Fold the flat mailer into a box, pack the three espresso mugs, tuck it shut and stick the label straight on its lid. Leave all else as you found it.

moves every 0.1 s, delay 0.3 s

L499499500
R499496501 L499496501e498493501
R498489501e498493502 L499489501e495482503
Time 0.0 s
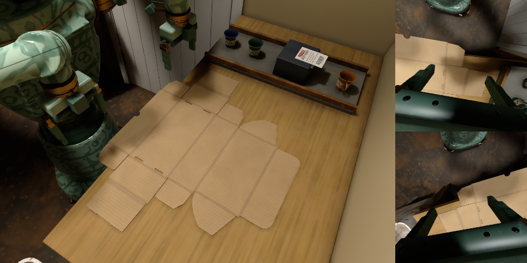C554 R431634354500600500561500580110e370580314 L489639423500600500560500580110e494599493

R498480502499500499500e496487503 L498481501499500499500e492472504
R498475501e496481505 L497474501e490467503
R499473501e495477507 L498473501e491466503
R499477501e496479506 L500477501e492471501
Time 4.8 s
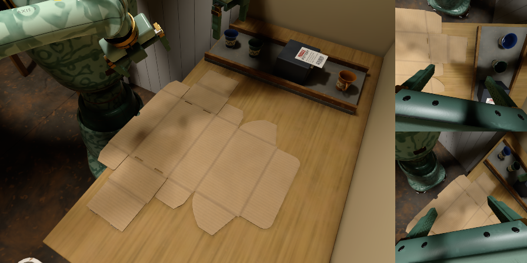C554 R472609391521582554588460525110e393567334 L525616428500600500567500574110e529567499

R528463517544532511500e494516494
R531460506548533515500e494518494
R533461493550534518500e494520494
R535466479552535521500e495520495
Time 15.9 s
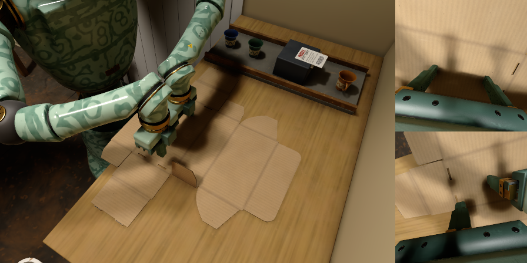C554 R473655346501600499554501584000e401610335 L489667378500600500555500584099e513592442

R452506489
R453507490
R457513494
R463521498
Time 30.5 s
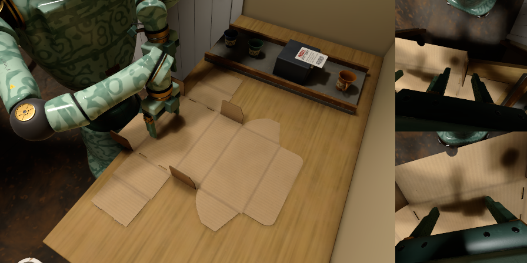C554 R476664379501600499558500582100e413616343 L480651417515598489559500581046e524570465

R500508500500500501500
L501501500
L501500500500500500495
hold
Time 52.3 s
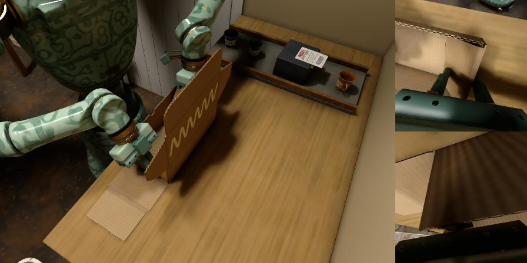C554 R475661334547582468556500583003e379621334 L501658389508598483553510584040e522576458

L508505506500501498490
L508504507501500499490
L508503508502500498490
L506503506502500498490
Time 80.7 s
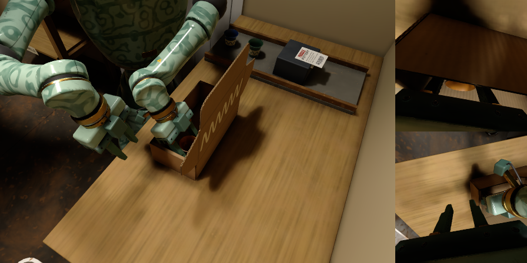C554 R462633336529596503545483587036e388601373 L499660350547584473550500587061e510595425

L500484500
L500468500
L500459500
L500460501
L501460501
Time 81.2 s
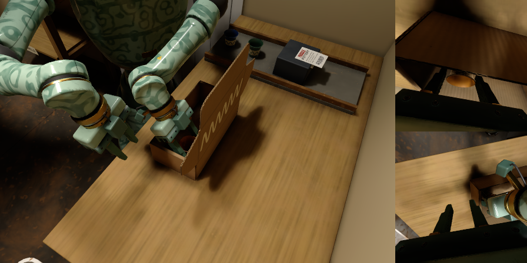C554 R462633336529596503545483587036e388601373 L499654350547584473550500587061e511592425

L500462501
L500476501
hold
L500499500
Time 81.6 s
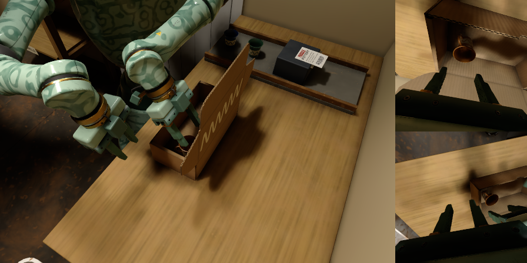C554 R462633336529596503545483587036e388601373 L499637350547584473550500587061e513583425

hold
hold
hold
R499500501500501500500 L500500501500501500500 B500499501
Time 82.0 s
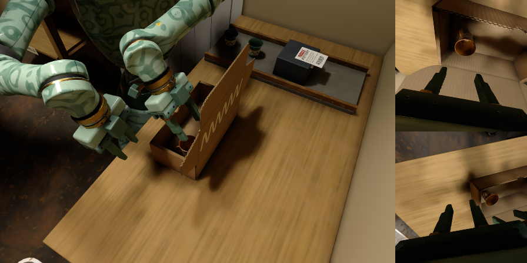C554 R462633336529596503545483587036e388601373 L499635350547584473550500587061e512582425

R499500502 L499500501 B500498502
B501497503
R498499502 B501496504
R498499502500501500500 L499499501500501500500 B501495505
R498499503 B501495506
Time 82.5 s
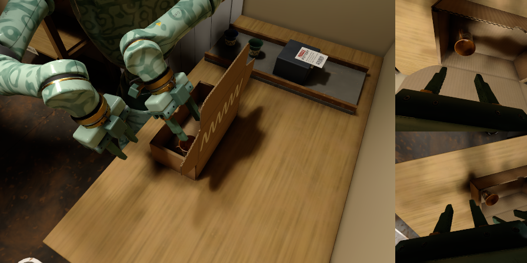C554 R462633336529596503546483587036e387601372 L499635350547584473550500586061e512582425

R498499504500502500500 L498499502500502500500 B501494506
R498500504 L499500502 B501493507
R497500504500502500500 L498499502500502500500e501496500 B501492508
R496499504 L498499502500502499500e500496500 B501491509
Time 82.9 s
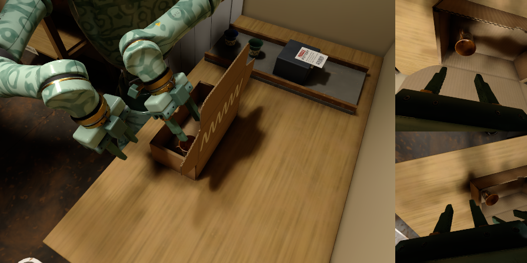C554 R462633336529596503546483587036e386601370 L499635350547584473550500587061e512582425

R496499505500502500500 L498499502500502500500e502497501 B501490510
R496500505500502500500 L497500502500502500500 B502490511
R496500505500502500500 L497500502500502500500 B502490511
R497499505500503500500 L498500502500503500500 B502489512
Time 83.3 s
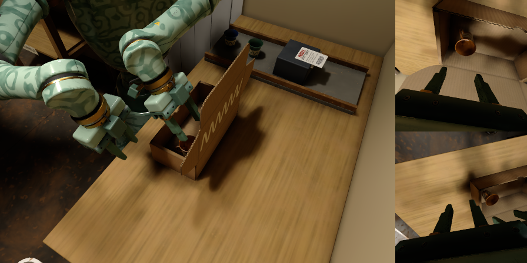C554 R461633336529596503546483587036e384601367 L499635350547584473551500586061e512580425

R496499506500503500500 L497499502500503500500 B502488513
R495499506500503500500 L497498503500503500500 B502487513
R495500506500502500500 L496499502500503500500 B502486513
R496499507500503500500 L497499502 B502486514
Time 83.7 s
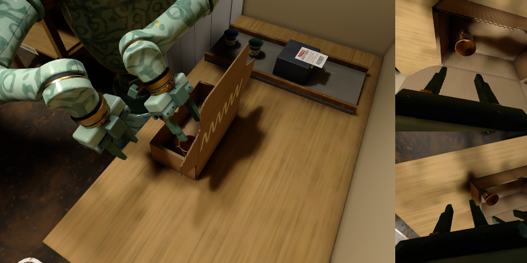C554 R462633336529596503546483587036e382601363 L499635350547584473551500586061e512580426

R495499507500503500500 L496500503500503500500 B503485515
R495499507500503500500 L497500503500503500500 B503485516
R495500507500503500500 L497499503500503500500 B503484517
R494500507500503500500 L496499503500503500500 B502485516
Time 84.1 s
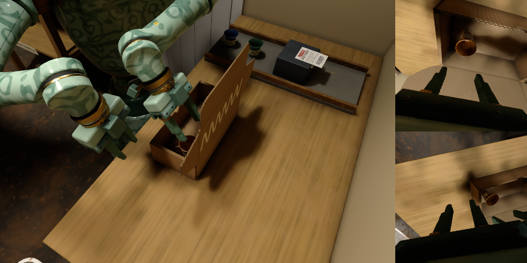C554 R461633336529596503546483587036e379601357 L498635350547584473550500586061e511579425

R494499507500504500500 L496499503500504500500 B502484517
R495499508500504500500 L495499503500504500500 B503483517
R495499508500503500500 L496499503500503500500 B503483518
R494500507500503500500 L496500502500503500500 B503483518
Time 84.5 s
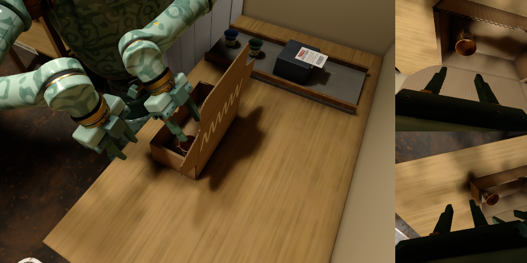C554 R461633336529596503546483587036e377601351 L498635350547584473551500586061e510579426

R494499508500504500500 L496500503500504500500 B503483518
R494499508500504500500 L496499504500504500500 B503482518
R494499508501504500500 L496499503500504500500 B503482518
R494500508501503500500 L496499503500504500500 B503482518
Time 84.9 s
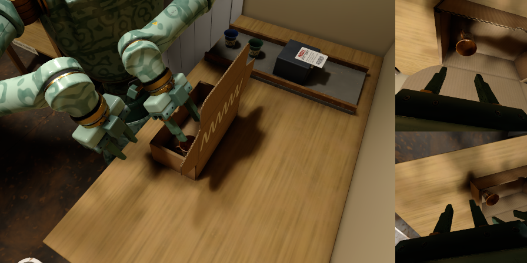C554 R461633336529596502546484587036e376601344 L498635350547584473550500586061e509578426

R494499508500503500500 L496500503500504500500 B503482518
R494500508500504500500 L496500503500503500500 B503482519
R494499508500504500500 L495500503500503500500 B503482519
R494499508500504500500 L496499503500504500500 B503483518
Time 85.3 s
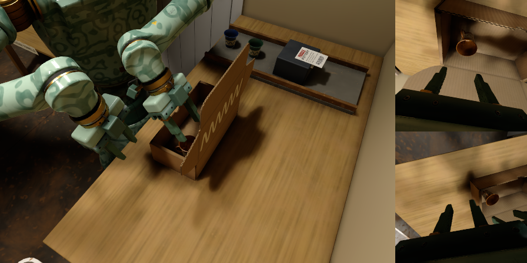C554 R461633336529596503546483587036e375600336 L498635350547584472551500586061e509578426

R494499508500504500500 L496499504500504500500 B503482518
R494500508500503500500 L496499504500504500500 B503483518
R494500508500503500500 L496499503500504500500 B503483518
R494499508500504500500 L496500502500503500500 B503483518
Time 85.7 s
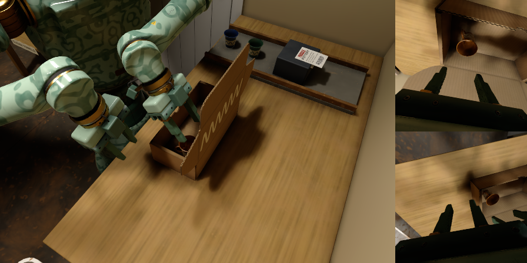C554 R461633336529596503547483587036e375600328 L498635350547584472551500586061e508577427

R495499508500504500500 L496500503500503500500 B503483518
R494500508500503500500 L495499503500504500500 B503483517
R494500507500503500500 L496499503500504500500 B502484516
R495499507500503500500 L497499503500503500500 B502484516
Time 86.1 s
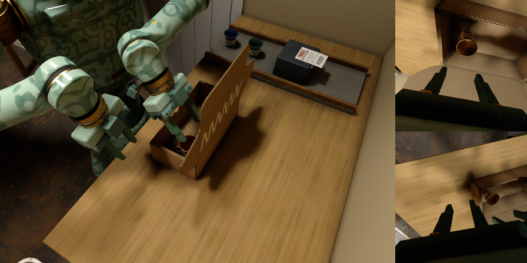C554 R461633336529596502547483587036e376599321 L498635350547584473551500586061e506577427

R495499508500503500500 L497500503500503500500 B503484516
R495499507500503500500 L496500503500503500500 B503485516
R495500506501503500500 L496500502500503500500 B502486515
R495499507500503500500 L497499503499503500500 B502486515
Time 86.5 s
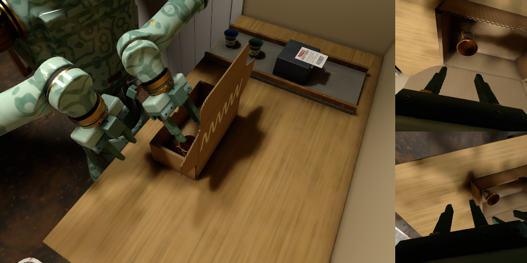C554 R460633336530596502547483587036e377598314 L498635350547584472551500586061e505577428

R495499507500503500500 L497498503500503500500 B502486514
R496499505500503500500 L497500502500502500500 B502487513
R496500505 L497500502500502500500 B502488512
R496499506500502500500 L497500502500503500500 B502489512
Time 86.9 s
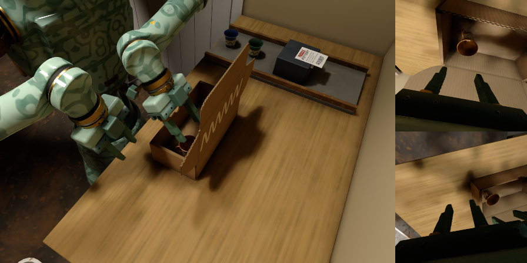C554 R460633336530595502547483587036e379598308 L498635350547584472551500586061e505577428

R496499506500503500500 L497499502 B502489511
R497499505 L497499502500502500500 B502490511
R497500504500502500500 L498499502500502500500 B502490510
R497500504500502500500 L498500502500502500500 B501491509
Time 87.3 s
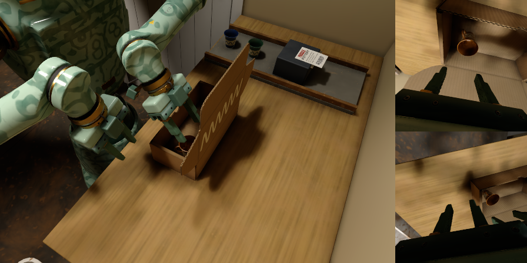C554 R460633336530595503547483587036e381597303 L498635350547584472552500586061e504577428

R497499504 B501492508
R497499503500501500500 L498499501500501500500 B501493507
R498499503 L499499502500502500500 B501494506
R498500502500501500500 B501495506
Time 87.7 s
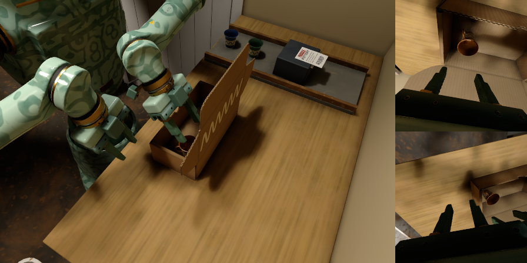C554 R460633336530596503547483587036e383597299 L498635350547584472551500586061e503577429

R498499503500501500500 L498499501 B501495505
R498499502500501500500 L498499501 B501496504
R498500501500501500500 L498500500500501500500 B500497503
R499500501 L499500501
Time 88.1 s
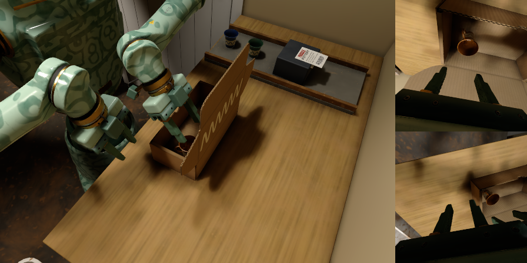C554 R460633336530595503547483587036e384596297 L498635350547584472551500586061e503577429

B500499501
hold
hold
hold
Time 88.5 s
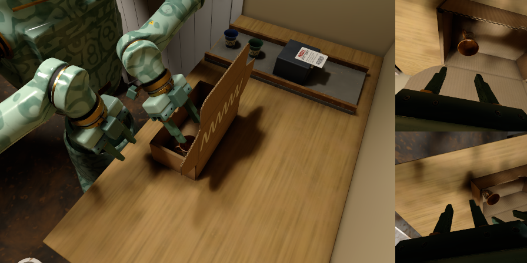C554 R460633335529596503547483587036e384596296 L498635350547584472552500586061e502577429

hold
R504496499 L510499519
R508494497 L520499538
R510492497 L526499549
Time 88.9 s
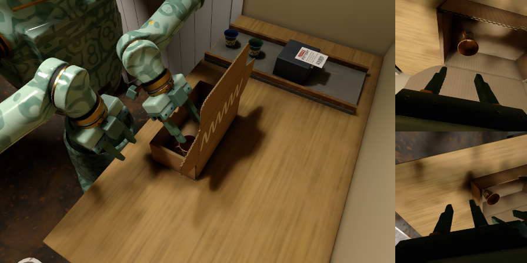C554 R460633335529596503547483587036e384596296 L498635350547584472551500586061e502577429

R510492497 L526499548
R509492495 L525498546
R510493495 L525499547501500500503
R510493496500498499500 L525499548
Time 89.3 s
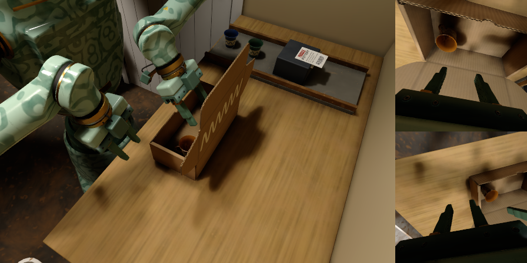C554 R464630334529596503547483587036e387595296 L507635367547584472552500586061e512576446

R510492497500496498500 L526499549500500500505
R509492496500491496500 L525499548501501501500
R509492496500486493500 L525499548503502502504
R509493496500483492500 L525499547505504504500
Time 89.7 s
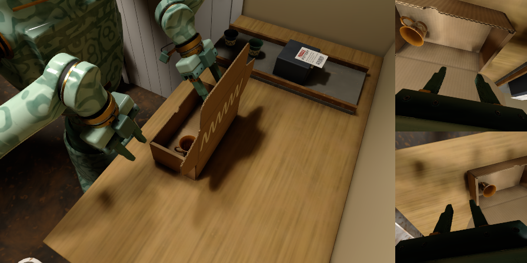C554 R468627332530595504544482588036e390594296 L517635386546584471552500585069e518577468

R510493495500482492500 L525499547507506507503
R510493495500482492500 L525499547508508508500
R510493496501483492500 L525499547508508508500
R510493496501483492500 L525499547508508508500
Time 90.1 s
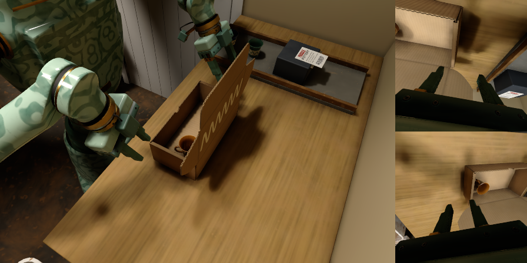C554 R472624330538592512521479595036e388598296 L527635406539588474557499582076e517580491

R510493495500483492500 L524499547508508508500
R510494495500482492500 L524499547508508508500
R510494496501482492500 L525499547508508507500
R510494496501483492500 L525501546508508507500
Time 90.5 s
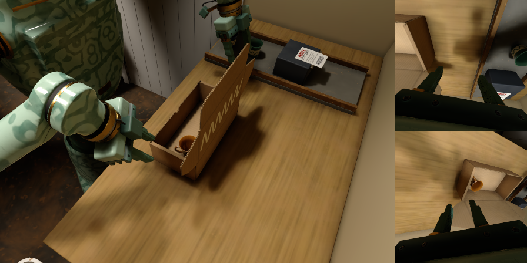C554 R477621328544587523494477597036e388601297 L537634425525595480567498574076e512582508

R511495495500483491500 L524504546508508508500
R511495495500483491500 L523510545508508508500
R511495495500482492500 L521515541508508507500
R511495495500482492500 L513512526505505505500
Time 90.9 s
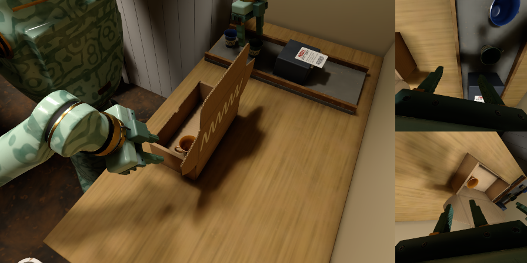C554 R481619326547581536467479592036e390605298 L547635445512598487575499566076e508584516

R511496495501483492500
R510497495501483492500
R510496494500483492500
R511496495500483492500
